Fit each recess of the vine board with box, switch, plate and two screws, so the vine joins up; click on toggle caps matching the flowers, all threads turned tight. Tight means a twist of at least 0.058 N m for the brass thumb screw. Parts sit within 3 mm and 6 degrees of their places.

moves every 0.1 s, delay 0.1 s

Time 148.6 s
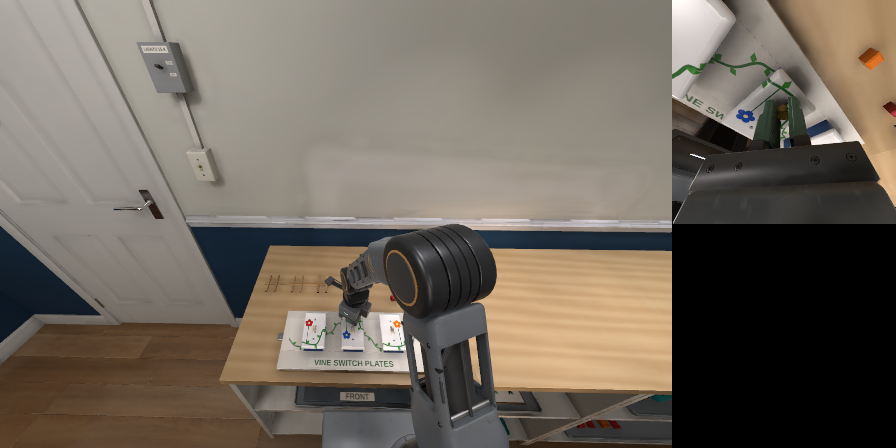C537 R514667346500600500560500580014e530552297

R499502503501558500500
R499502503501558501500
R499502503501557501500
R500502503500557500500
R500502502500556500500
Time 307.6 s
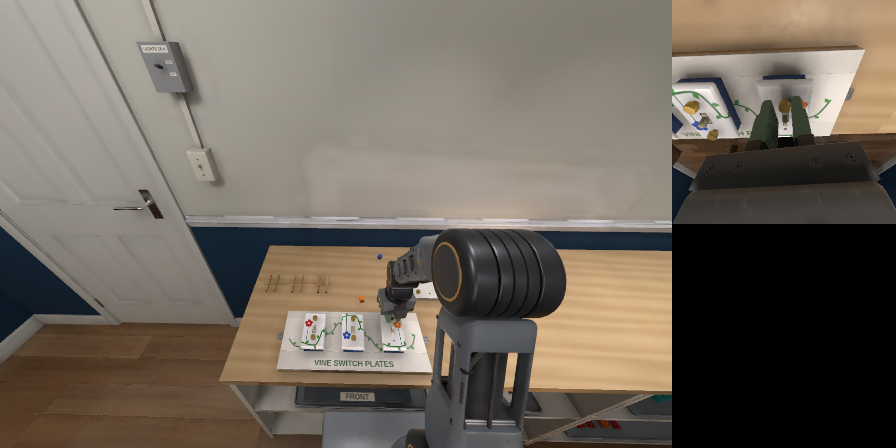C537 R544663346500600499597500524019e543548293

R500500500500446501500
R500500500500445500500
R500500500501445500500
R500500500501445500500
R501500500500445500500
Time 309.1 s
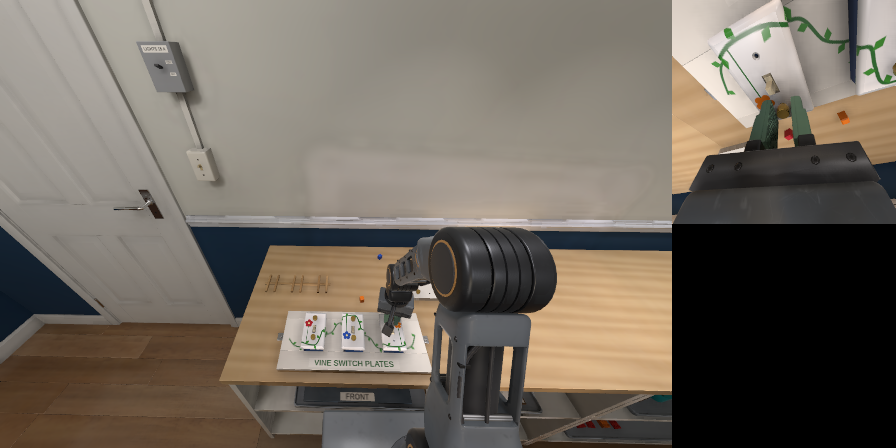C537 R544666346500600500403500523019e544549295

hold
hold
R500500501500500499481
hold
R500500500500500500500
hold
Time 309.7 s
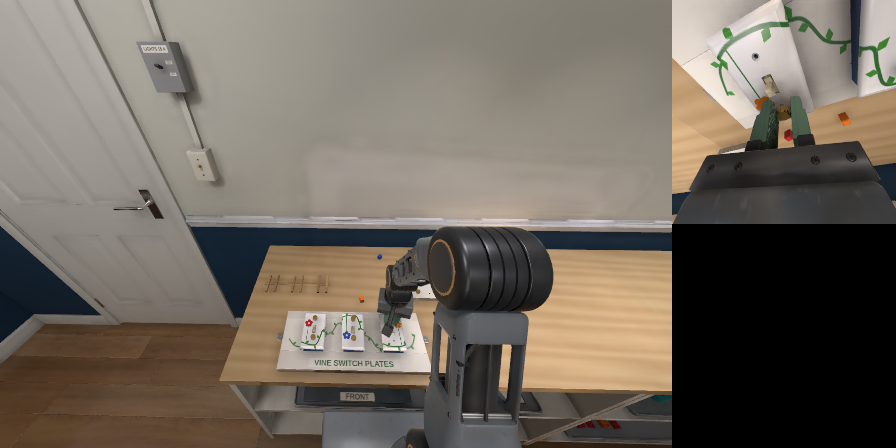C537 R544666346500600500403500523015e543550295

R500500500500504500500
R500500500500525500500
R500501500500547500500
R500501500500557500500
R499501500500559500500
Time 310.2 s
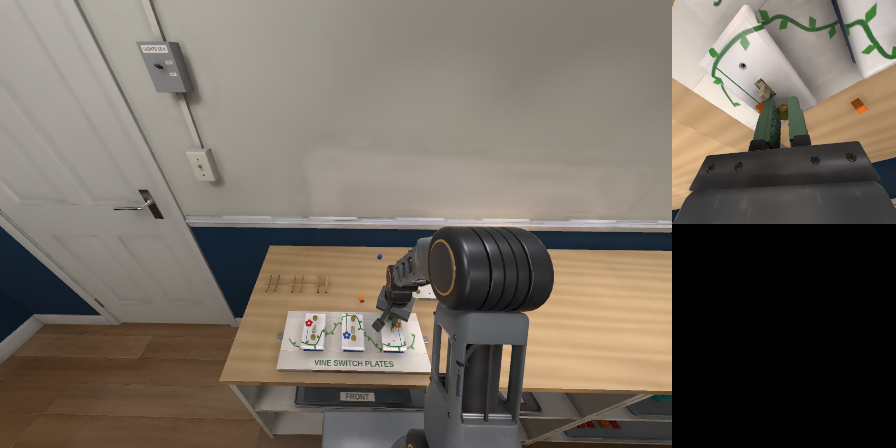C537 R544666346500600500418500557013e543550295

R499501500500559500500
R499501501500558500500
R499501501500559500500
R499501501500559500500
R499501501500559500500
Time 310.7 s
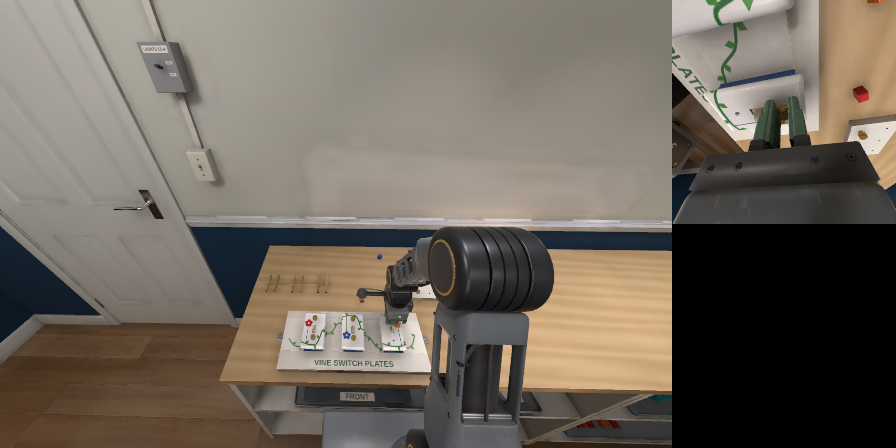C537 R544666346500600500515500599013e543550295

R499501501500559500500
R499501502500559500500
R499501502500558500500
R499502502501558500500
R500502502501559500500
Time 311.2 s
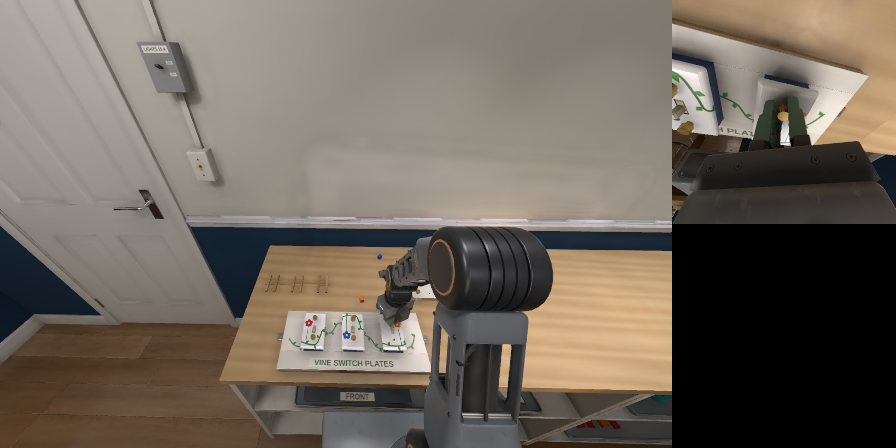C537 R544666346500600499596500530013e543550296

R500502502501558500500
R500502502501559500500
R500502502500559500500
R500502502500559500500
R501502501501559500500
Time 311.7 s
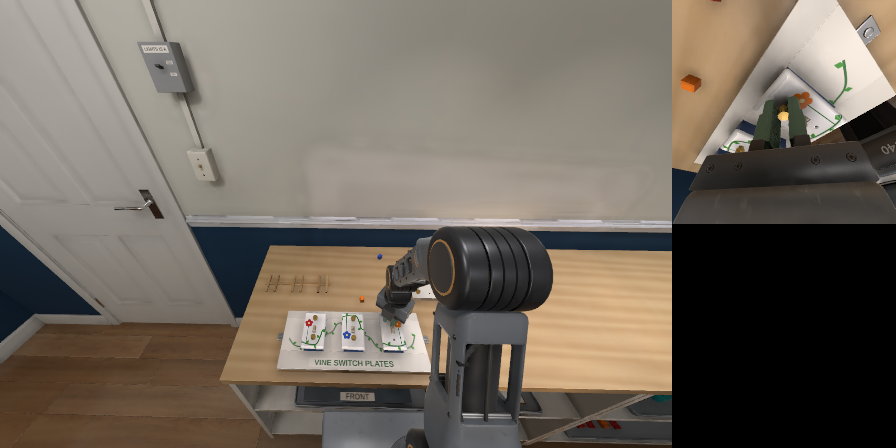C537 R544666346500600499568499427013e543550296

R501502501501559500500
R501502501500558500500
R500501501500558500500
R500502501500559500500
R500502501500560500500
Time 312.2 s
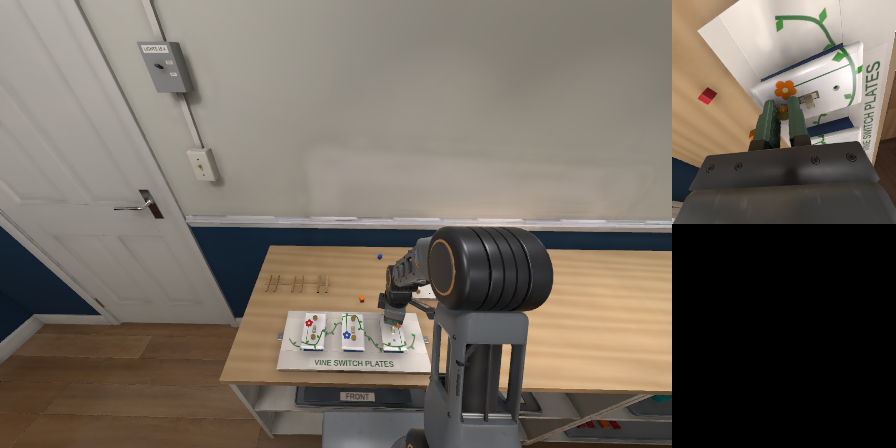C537 R544667346500600500464500407014e543550295

R500501500500559500500
R500501500500554500500
R500501500500534500500
R500501500500512500500
hold
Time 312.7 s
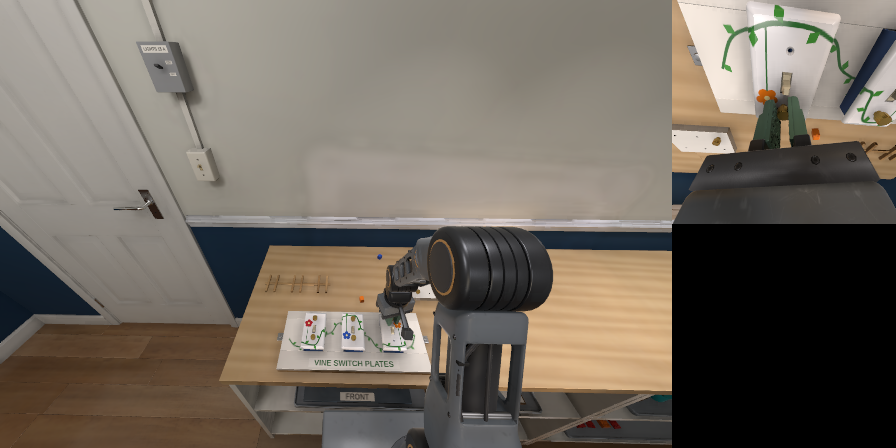C537 R544667346500600500403500476014e543550296

hold
R500501500500499500510
R500501500500499500506
hold
hold
R500499500
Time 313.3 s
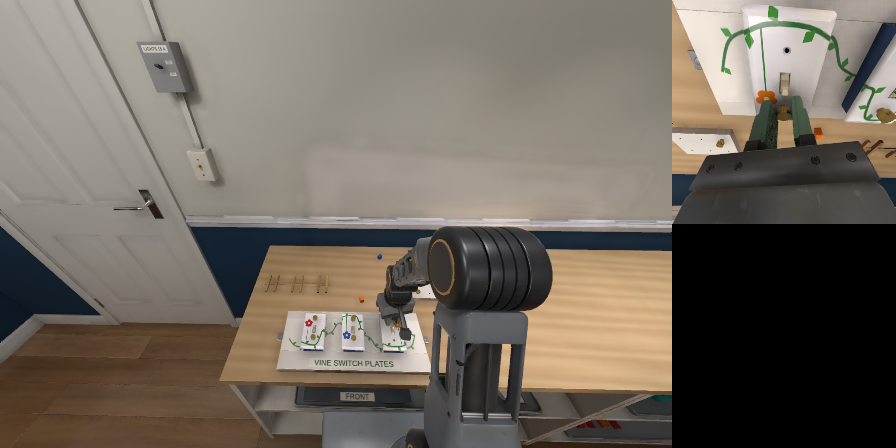C537 R544667346500600500402500478023e543550296

R500492500500498500500
R500486500500493500500
R500489500500477500500
R500496500500460500500
R500500500500450500500
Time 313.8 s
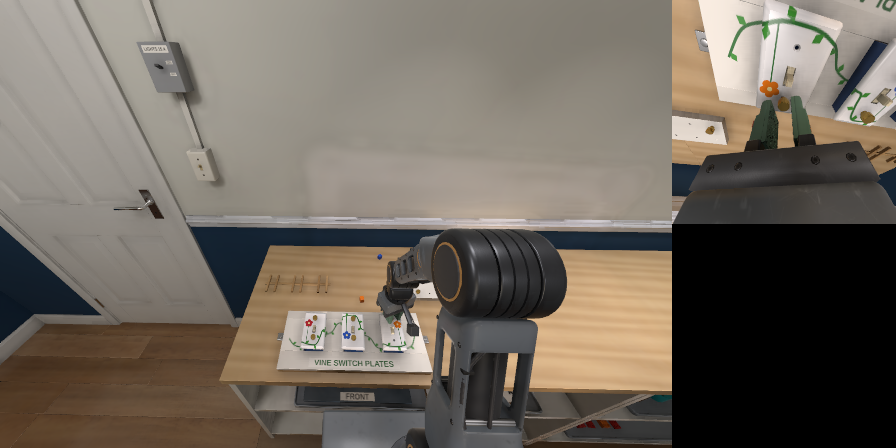C537 R544663346500600500411500454020e543548293

R500500500500447500500
R500500500500445500500
R500500500500445500500
R500500500500445500500
R500500500500444500500
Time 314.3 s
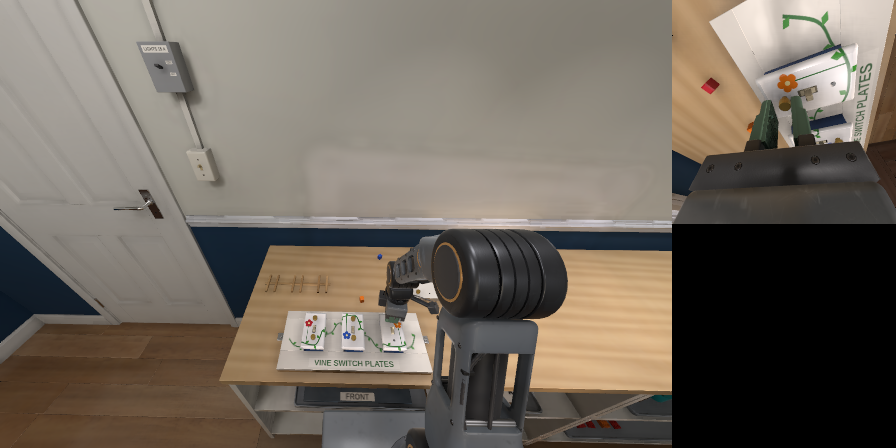C537 R544663346500600500492500400020e543548292

R500500500499445500500
R500500500499446500500
R500500500500446500500
R500500500500445500500
R500500500500444500500
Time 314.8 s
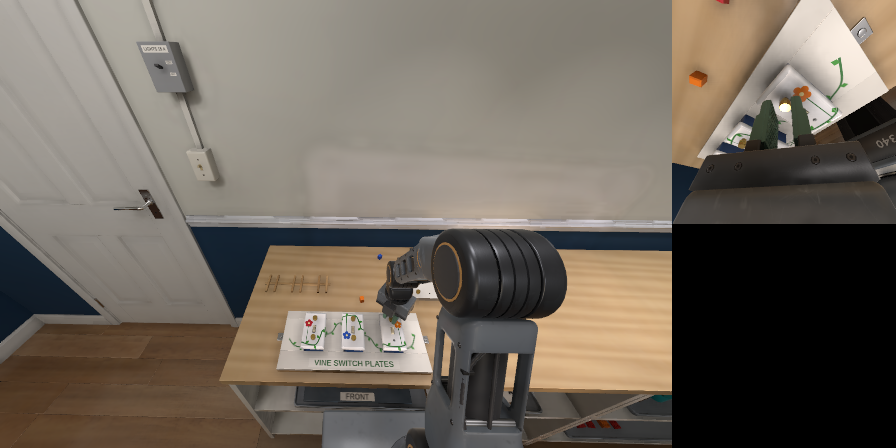C537 R544663346500600500583500444020e543548292

R500500500500445500500
R500500500500446500500
R500500500500445500500
R500500500499445500500
R501500500499445500500
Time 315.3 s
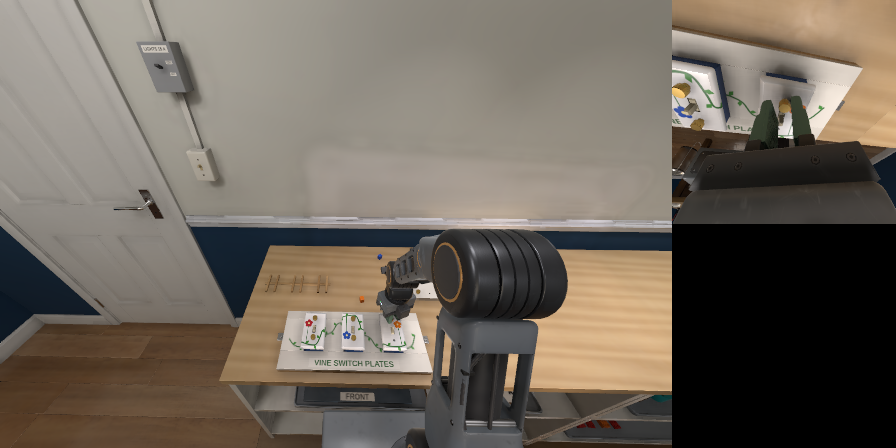C537 R544663346500600500590500544020e543548292

R500500500500445500500
R500500500500445500500
R500500500500445500500
R500500500500446500500
R500500500500445500500
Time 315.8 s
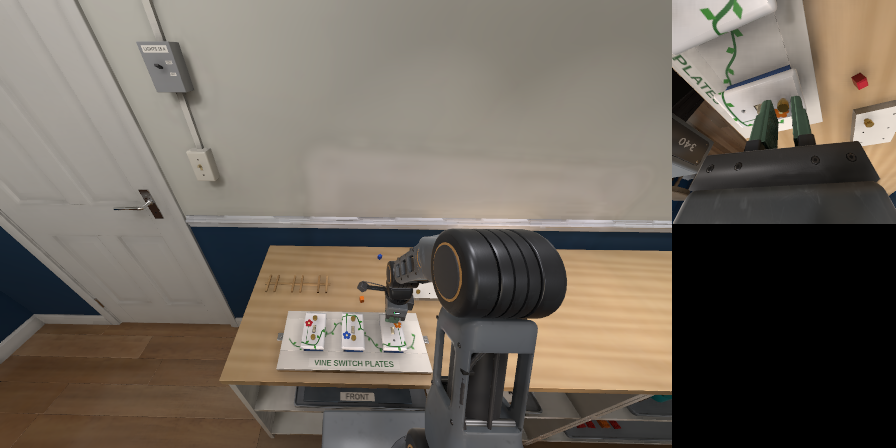C537 R544663346501600500507500600020e543548292

R500500500500444500500
R500500500500445500500
R500500500500447500500
R500500500500449500500
R500501500499456500500
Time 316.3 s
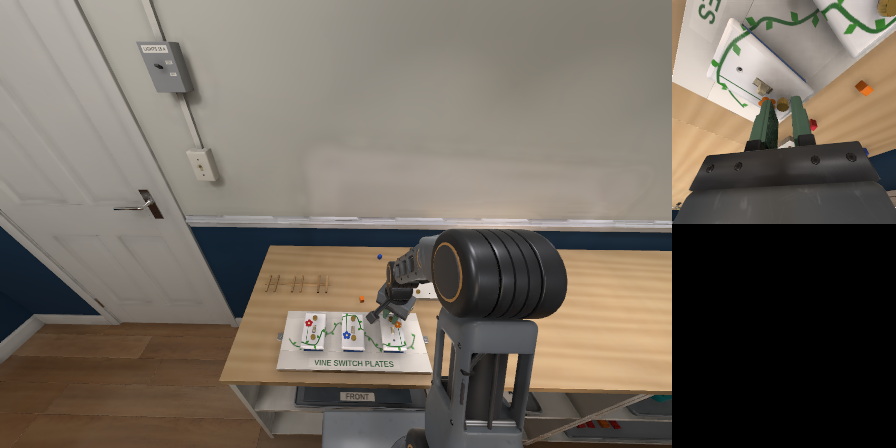C537 R544663346501600500417500556020e543548292

R500507500499472500500
R500512500500488500500
R501509500
hold
R500500500
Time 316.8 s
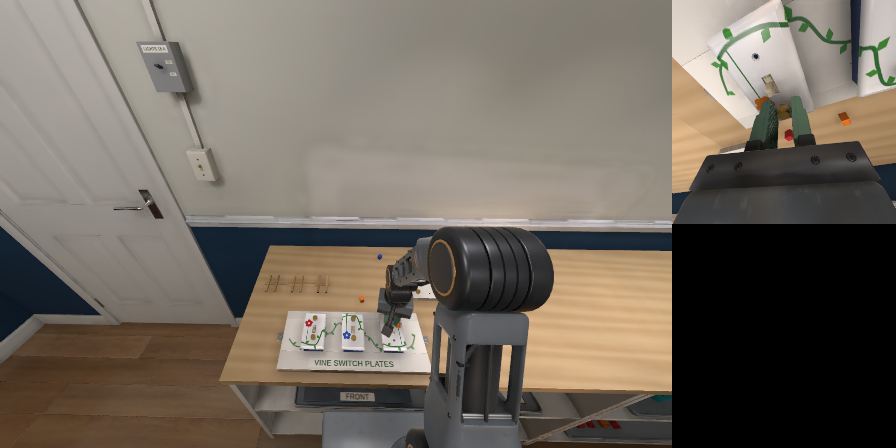C537 R544666346501600500403501523020e543550295

hold
R500500500500500500480
hold
hold
hold
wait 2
